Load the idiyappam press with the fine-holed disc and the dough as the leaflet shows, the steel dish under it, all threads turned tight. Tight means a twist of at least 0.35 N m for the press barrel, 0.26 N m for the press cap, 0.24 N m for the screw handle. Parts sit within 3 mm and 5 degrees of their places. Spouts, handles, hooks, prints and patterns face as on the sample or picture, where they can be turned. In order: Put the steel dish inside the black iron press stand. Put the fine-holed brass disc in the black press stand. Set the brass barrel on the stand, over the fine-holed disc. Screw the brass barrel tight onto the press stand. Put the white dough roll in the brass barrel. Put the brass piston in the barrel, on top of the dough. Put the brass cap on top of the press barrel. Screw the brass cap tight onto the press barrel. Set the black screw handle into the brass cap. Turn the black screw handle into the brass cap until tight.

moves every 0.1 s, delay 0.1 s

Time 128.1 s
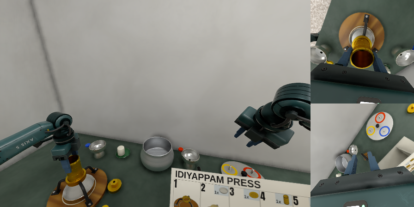C519 R577566337511582556562539432032e626555267 L408608348500600500483500599057e384564278

L500500500500506500500
L500500500500517500500
L500500500500531500500
L500500500500545500500
L500500500499553501500
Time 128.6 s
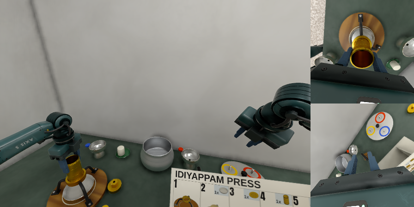C520 R577566337511582556562539432032e626555267 L408608348500600500527499596057e383564278

L500500500499555501500
L500500499499555501500
L500500499499555501500
L499500499499555502500
L499500499499555502500
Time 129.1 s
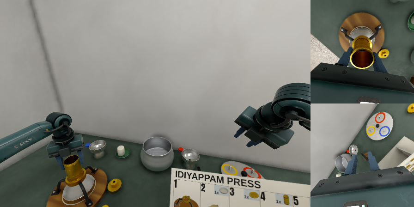C520 R577566337511582556562539432032e626555267 L409609348502600501597498526057e383563278

L499500499499555502500
L498500499499555503500
L498500499499556503500
L498500499500555503500
L497500499500555503500
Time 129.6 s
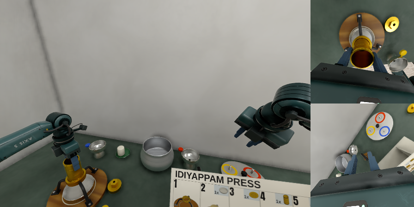C520 R577566337511582556562539432032e626555267 L409609348503600500571498429057e383562278

L497500499500555503500
L497499499501555503500
L497499500501555503500
L497499500501555503500
L497499500502555503500
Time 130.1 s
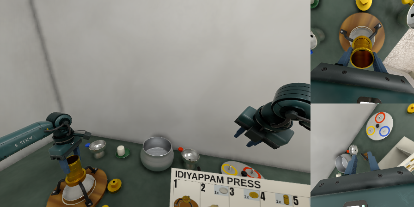C520 R577566337511582556562539432032e626555267 L409609348502600499475499403057e383561278

L497499500502555503500
L497499501502555502500
L497499501502549502500
L497499501502538502500
L498499501502524502500
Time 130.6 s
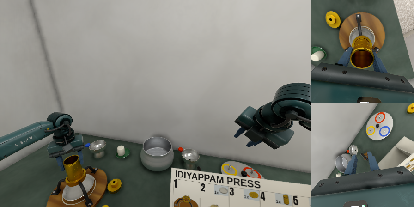C520 R577566337511582556562539432032e626555267 L409609347501600498407501462057e383560278

L498499501502510501500
hold
L498499501502500501500
hold
hold
L498499501502499501510
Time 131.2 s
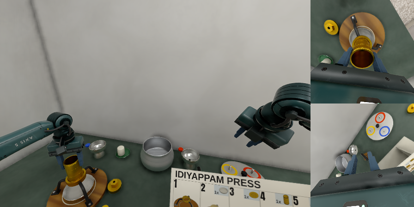C520 R577566337511582556562539432032e626555267 L409609347501600498404501471057e383560278

hold
L499499501502500501500
hold
L500500500501493500500
L500500500500482500500
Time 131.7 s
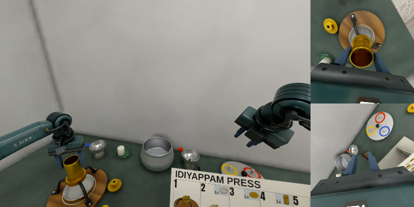C520 R577566337511582556562539432032e626555267 L408608348500600500406500467067e383560278

L500501500500469500500
L501501500501455500500
L500500500501447499500
L500499500501445499500e500498501
L500500500500445500500
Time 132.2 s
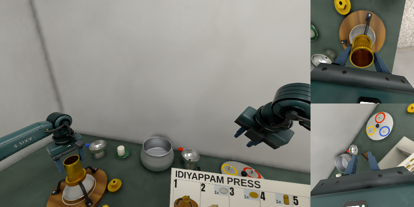C519 R578566337511582556562539432032e626555267 L408609348500600500460500408067e383560278

L500500500500445500500
L500500500501445499500
L500500500501445499500
L500500500501445499500
L500500500501444500500
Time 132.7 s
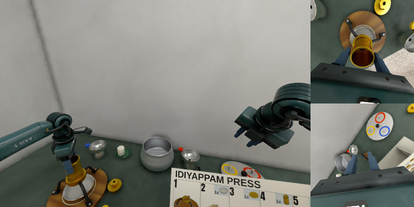C519 R577566337511582556562539432032e626555267 L408609348500600500559500419067e383561278

L500500500501444500500
L500500500501445499500
L500500500500445499500
L500500500500445499500
L500500500501445500500
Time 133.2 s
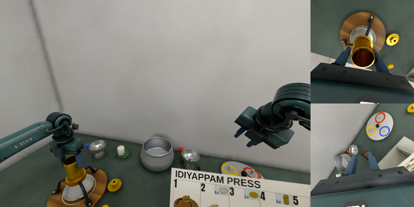C519 R577566337511582556562539432032e626555267 L408609348501600500599499510067e383563278

L500500500501445500500e500499501
L500500500500445499500
L500499500500445499500
L500500500501445500500
L500500500501445500500
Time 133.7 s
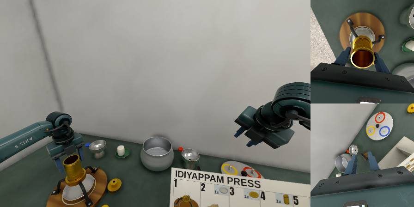C520 R577566337511582556562539432032e626555267 L408608348500600500541500591067e383563278

L500500500500451499500
L500500501500461499500
L500501500500475500500
hold
L500500500500498500500
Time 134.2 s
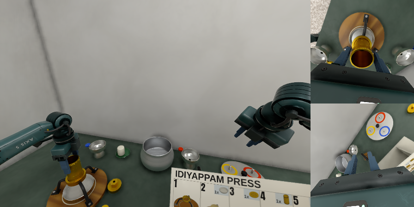C519 R577566337511582556562539432032e626555267 L408608348500600500482500598067e384565278

hold
L501500500500500500460
L501500500500500500460
L500500500500500500460
L499500500500500500490
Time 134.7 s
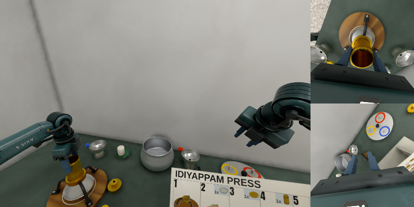C519 R577566337511582556562539432032e626555267 L408608348500600500482500598058e384565278

L499500500500500500490
L500500500500500500490
L500500500500507500500
L500500500500518500500
L499500500500531500500
L499500500500544501500
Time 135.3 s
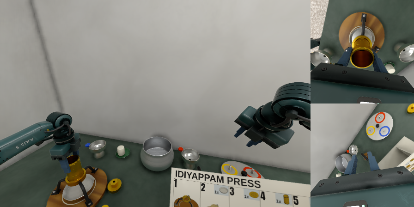C520 R577566337511582556562539432032e626555267 L408608348500600500508500600058e384564278

L499500500500553501500
L499500500499555501500
L499499500499555501500
L499499499499555502500
L499499499499555502500
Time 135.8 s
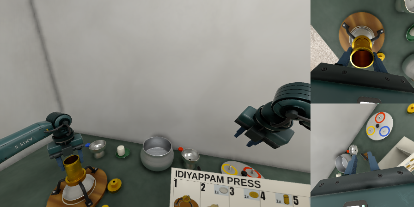C520 R577566337511582556562539432032e626555267 L409608348502600500589498546058e383563278

L499499499499555502500
L498499499500555503500
L498499499500555503500
L498499499500556503500
L498499499500555503500
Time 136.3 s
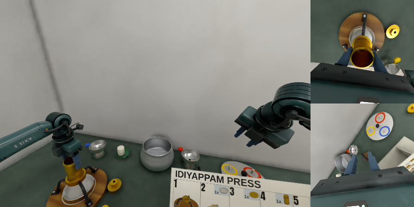C520 R577566337511582556562539432032e626555267 L409608348502600500584498446058e383562278

L498499499500555503500
L498499500501555503500
L498499500501555503500
L497499500501555502500
L497499500501555502500
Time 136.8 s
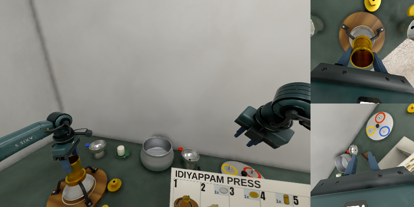C520 R577566337511582556562539432032e626555267 L409609348502600499496499400058e383561278

L497499500501555502500
L498499500501556502500
L498499500501555502500
L498499501501549501500
L498499501501538501500
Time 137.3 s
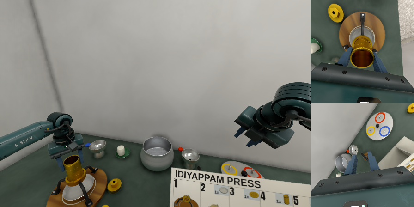C520 R577566337511582556562539432032e626555267 L409609348501600499413500450058e383560278

L498498501501524501500
L498498501501511501500
hold
hold
L498498501501499501510
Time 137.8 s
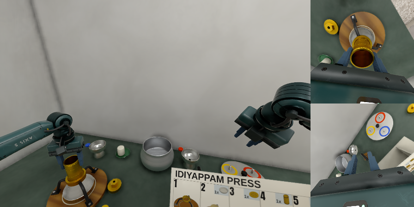C520 R577566337511582556562539432032e626555267 L409609348501600499404501471058e383560278

L498498501501499501509
hold
hold
L500501500501498500500
L500501500501488500500
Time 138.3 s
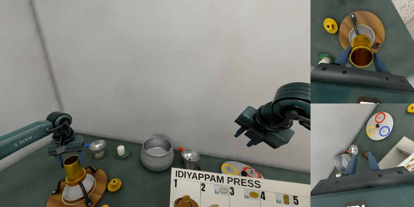C520 R577566337511582556562539432032e626555267 L408608348500600500405500470067e383560278

L500500500500476500500
L501500500500461500500e500497500
L501500500500450500500
L500500500501446499500
L500500500501445499500
